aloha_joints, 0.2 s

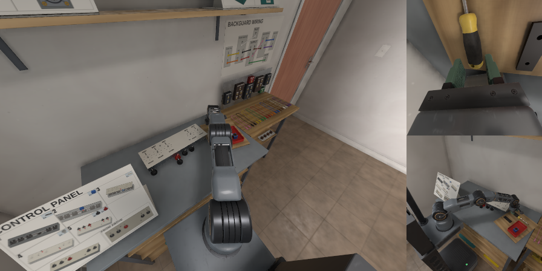R joints 32 74 39 3 51 67, 646 -358 59, 25 -12 -96, -95 17 -27, 42. Torso joints 580. Base. Camera 8 122 750, 59 -39 -71, -54 -84 0
[0.558, 1.288, 0.681, 0.045, 0.894, 1.177, 0.45, 0.580, 0.000, 0.000, 0.000]

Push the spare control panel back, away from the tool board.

[0.529, 1.273, 0.680, 0.015, 0.958, 1.107, 0.86, 0.580, 0.000, 0.000, 0.000]
